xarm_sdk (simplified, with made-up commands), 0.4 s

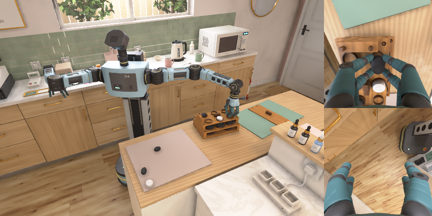R 78 -591 182, 0 0 -100, 0 100 0, 112, tips 19 -66 131, 19 66 131, -19 66 131, -19 -66 131. L 132 761 133, 0 0 -100, 91 41 0, 16, tips 18 16 130, 19 -16 130, -19 -16 130, -19 16 130. Base. Camera 1306 502 916, -83 -16 -54, -17 99 -4
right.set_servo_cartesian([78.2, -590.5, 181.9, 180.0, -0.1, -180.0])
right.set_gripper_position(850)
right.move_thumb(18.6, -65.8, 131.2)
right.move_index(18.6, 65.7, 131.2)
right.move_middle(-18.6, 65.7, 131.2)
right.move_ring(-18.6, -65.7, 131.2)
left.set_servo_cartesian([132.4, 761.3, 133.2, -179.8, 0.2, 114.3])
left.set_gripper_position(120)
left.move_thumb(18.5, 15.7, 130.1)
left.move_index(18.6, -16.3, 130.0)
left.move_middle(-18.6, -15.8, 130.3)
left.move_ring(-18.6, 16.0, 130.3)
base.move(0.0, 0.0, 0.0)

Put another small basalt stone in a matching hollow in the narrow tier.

right.set_servo_cartesian([78.0, -590.7, 181.7, 179.9, -0.1, -180.0])
left.set_servo_cartesian([132.1, 760.8, 126.8, -180.1, 0.0, 114.2])
left.set_gripper_position(10)
left.move_thumb(18.5, 6.7, 127.1)
left.move_index(19.6, -0.3, 124.0)
left.move_middle(-17.6, -0.9, 124.3)
left.move_ring(-17.6, 1.0, 124.3)
